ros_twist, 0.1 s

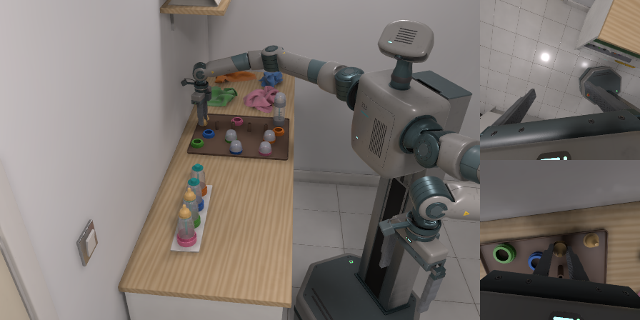R 509 -781 43, 0 0 -100, -67 -74 0, 33. L 406 545 292, 0 0 -100, 0 -100 0, 128. Base. Camera 1009 1047 1111, -29 -77 -57, -94 35 1

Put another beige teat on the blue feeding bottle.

right_twist: {linear: {x: 0.085, y: 0.241, z: 0.114}, angular: {x: 0.00, y: 0.00, z: 0.00}}
right_gripper: {position: 0.030}
left_twist: {linear: {x: 0.000, y: 0.000, z: 0.000}, angular: {x: 0.00, y: 0.00, z: 0.00}}
left_gripper: {position: 0.128}
cmd_vel: {linear: {x: 0.000, y: 0.000}, angular: {z: 0.00}}
